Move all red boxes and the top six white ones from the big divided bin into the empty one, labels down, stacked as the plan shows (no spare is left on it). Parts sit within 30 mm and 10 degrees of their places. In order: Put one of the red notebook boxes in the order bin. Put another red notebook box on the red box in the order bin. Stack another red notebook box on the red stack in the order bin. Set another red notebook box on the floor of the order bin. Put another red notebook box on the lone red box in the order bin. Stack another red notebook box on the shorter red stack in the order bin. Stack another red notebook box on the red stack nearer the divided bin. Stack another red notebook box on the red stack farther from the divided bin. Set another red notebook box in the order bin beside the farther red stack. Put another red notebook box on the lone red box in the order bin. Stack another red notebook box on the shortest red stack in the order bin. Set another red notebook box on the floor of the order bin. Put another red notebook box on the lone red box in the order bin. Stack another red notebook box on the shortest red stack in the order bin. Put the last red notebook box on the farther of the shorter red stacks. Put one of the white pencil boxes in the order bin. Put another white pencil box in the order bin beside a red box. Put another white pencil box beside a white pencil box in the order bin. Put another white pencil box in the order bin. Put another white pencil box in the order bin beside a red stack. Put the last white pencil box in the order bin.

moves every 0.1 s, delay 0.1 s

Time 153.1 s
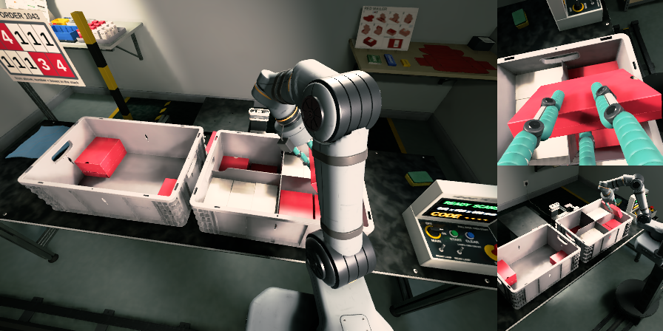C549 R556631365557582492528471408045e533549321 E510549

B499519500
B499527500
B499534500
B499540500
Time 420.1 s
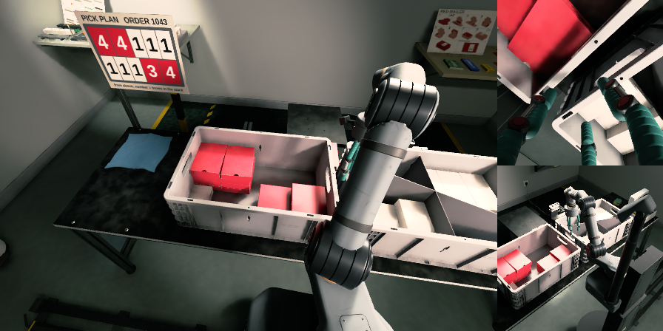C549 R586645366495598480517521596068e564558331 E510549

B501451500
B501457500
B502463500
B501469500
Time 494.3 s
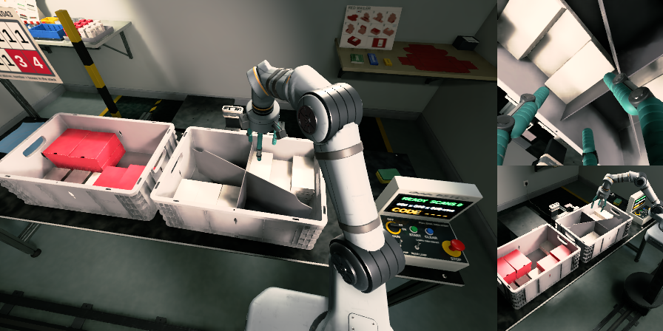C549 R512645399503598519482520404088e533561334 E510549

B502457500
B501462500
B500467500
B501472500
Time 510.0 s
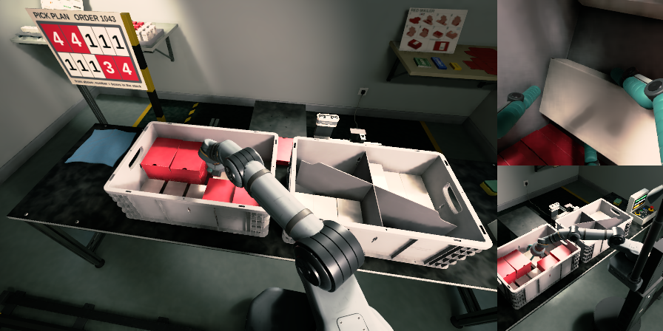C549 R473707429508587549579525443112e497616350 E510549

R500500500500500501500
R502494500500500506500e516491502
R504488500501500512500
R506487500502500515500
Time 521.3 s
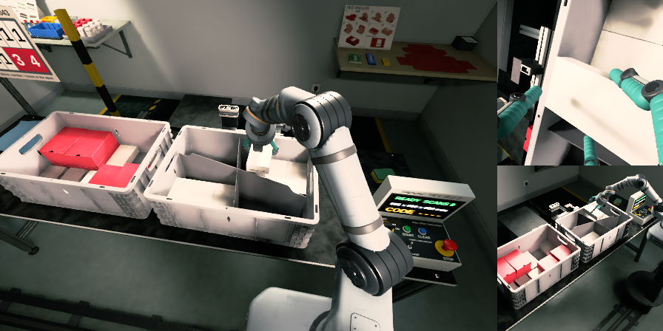C549 R515656416509587549577525441105e534565334 E510549

R506469499
R502483500
hold
hold
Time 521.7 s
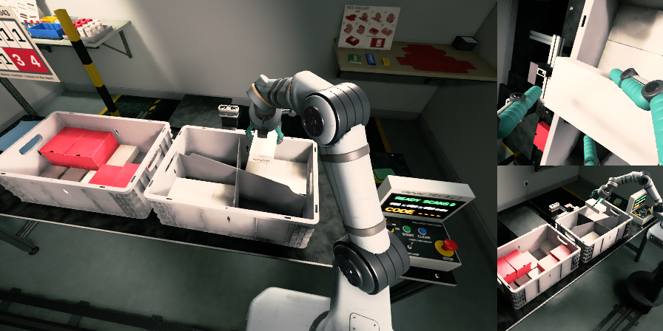C549 R517642415509587549577525441105e537560330 E510549

hold
R484498503500499500500
R467498507
R454499510500499500500
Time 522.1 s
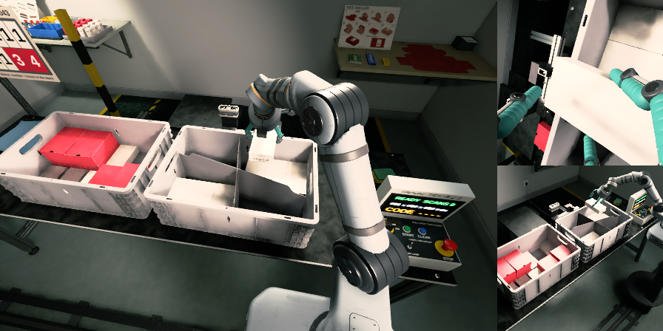C549 R515642416509587549577525441105e535560331 E510549

R452500511501498500500
R460499509
R472498506
R485498503
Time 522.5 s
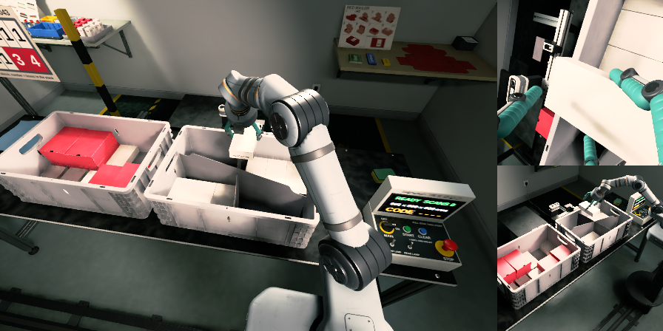C549 R497642420508587549578525442105e522566336 E510549

hold
hold
hold
B500501500
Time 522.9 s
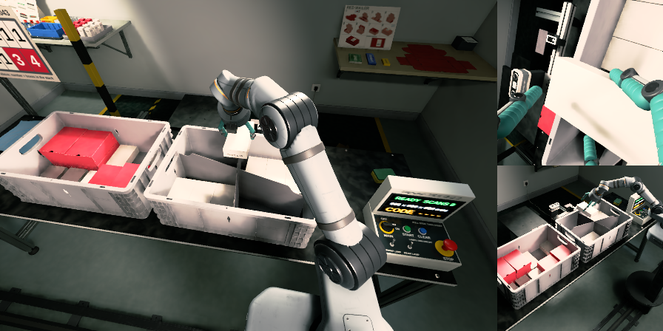C549 R493642422508587550578526443105e519568337 E510549

B500505500
B500512500
B499520500
B499528500
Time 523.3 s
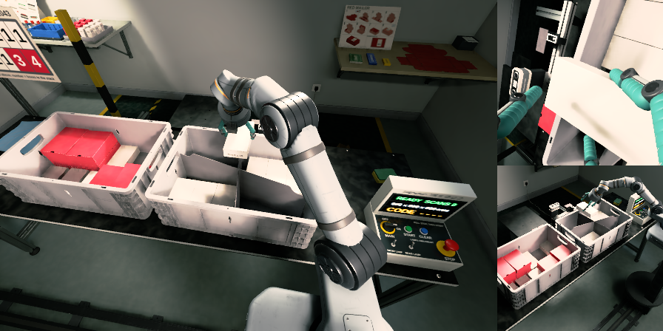C549 R493642422507587550578526443105e518568337 E510549

B500536500
B499544500
B498550500
B499556500
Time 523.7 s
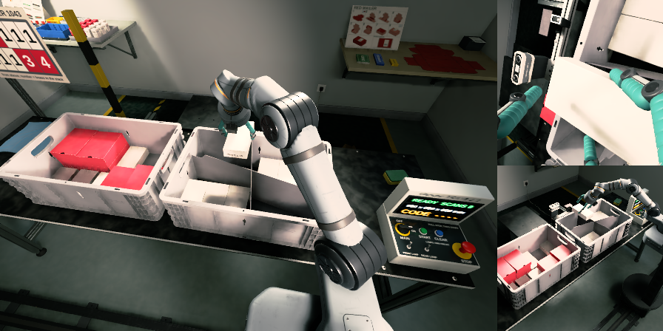C549 R492642421508587549578526443105e518568337 E510549

B499561500
B499565500
B499567500
B498569500
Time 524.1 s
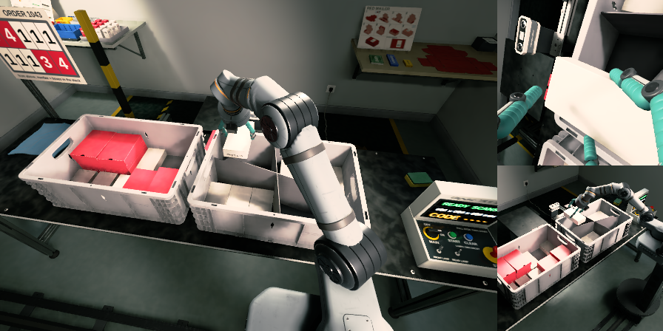C549 R493642421508587549578526443105e519568337 E510549

B498571500
B499572500
B499571500
B498568500
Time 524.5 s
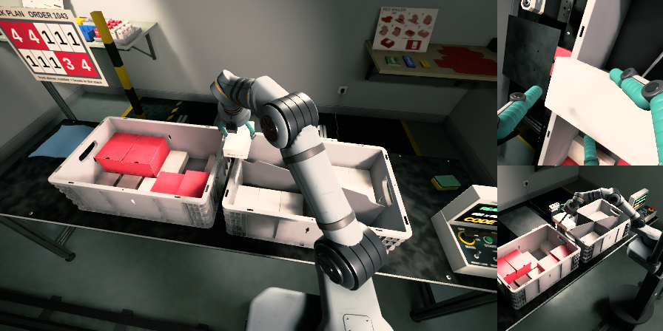C549 R493642422508586550578526443105e519568337 E510549

B498565500
B499562500
B499557500
B499551500
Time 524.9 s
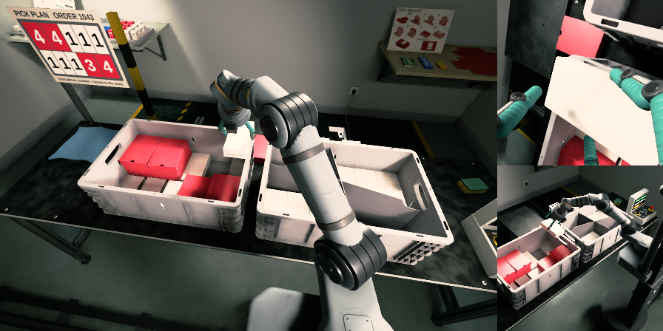C549 R493642422508586550578526443105e519568337 E510549

B499545500
B499538500
B500531500
B500523500
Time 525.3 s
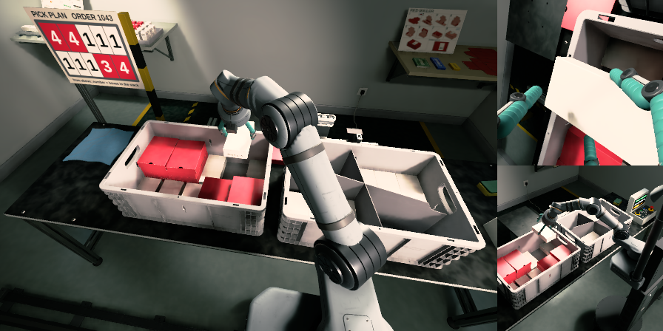C549 R493642422508587550578526443105e519568337 E510549

B499515500
hold
hold
hold
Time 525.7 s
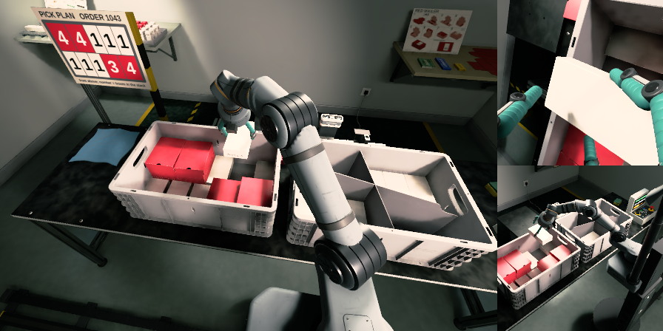C549 R493642422508587550578525443105e519568337 E510549

hold
hold
R500513500
R501529502
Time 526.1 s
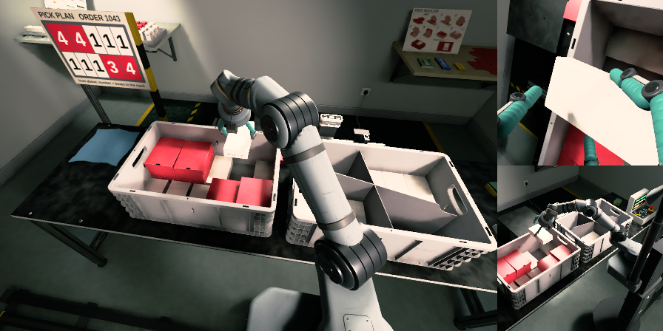C549 R493642422508587549578526443105e519568337 E510549

R502543504
R501548505
R501550503
R500550501
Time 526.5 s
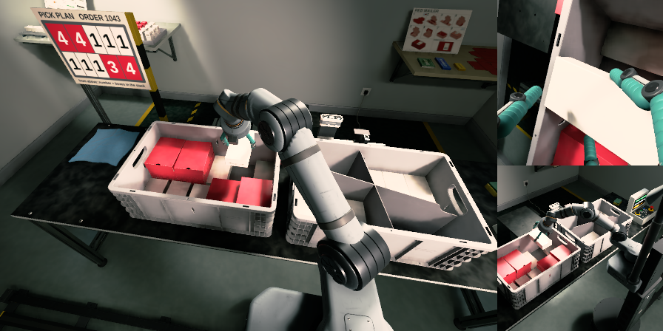C549 R493659423508586550578526443105e518575341 E510549

R500549499
R500547499
R500538499
R500529499
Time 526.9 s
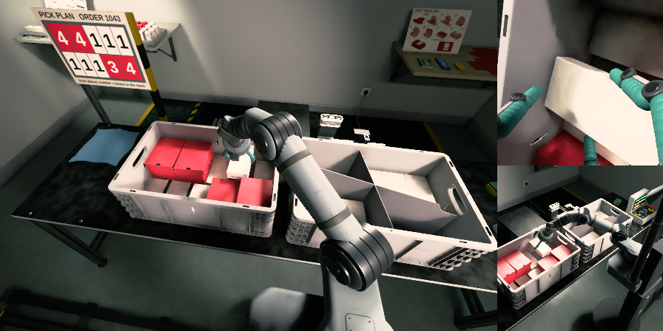C549 R493680424508586550578526443105e515586346 E510549

R501521498
R501518499
R500516499
R499515499
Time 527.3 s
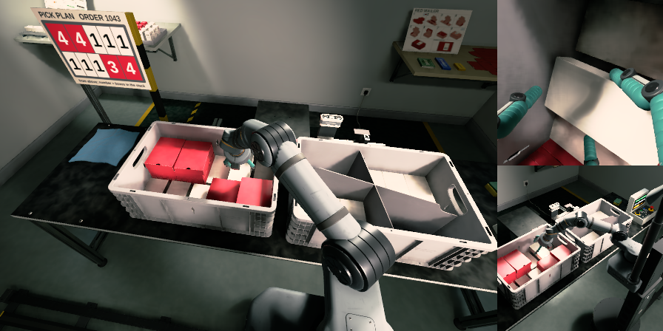C549 R494691424508586550578526443105e514594348 E510549

R500515499
R500514499
R500508500
hold
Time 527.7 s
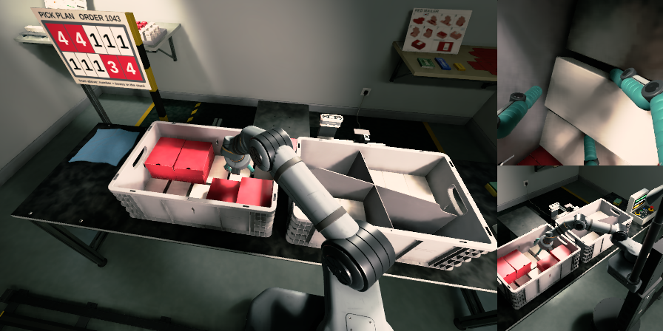C549 R494699424508586550578526443105e514599349 E510549

R500498499
hold
R500500500500500500511
R500500500
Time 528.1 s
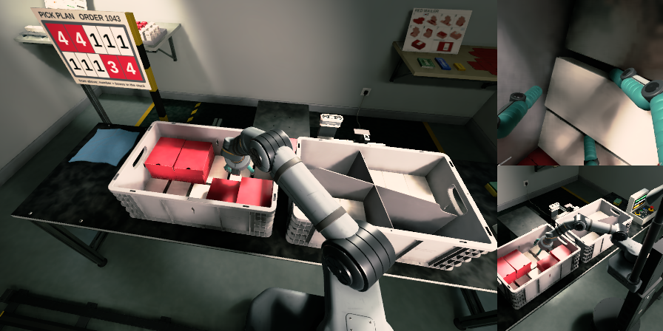C549 R493699424508586550578526443105e514600349 E510549

hold
hold
R501499499
R500487497
